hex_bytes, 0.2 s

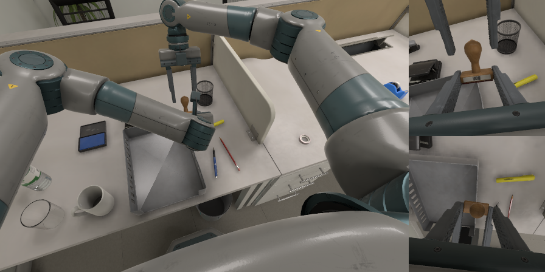R -74 478 499, 4 93 -37, 97 5 22, 64. L -68 525 461, -20 60 77, 98 5 21, 61. Camera 679, 0 82 57, 100 0 0

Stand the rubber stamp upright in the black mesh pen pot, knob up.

800800800800800800D018008008008008008009A5
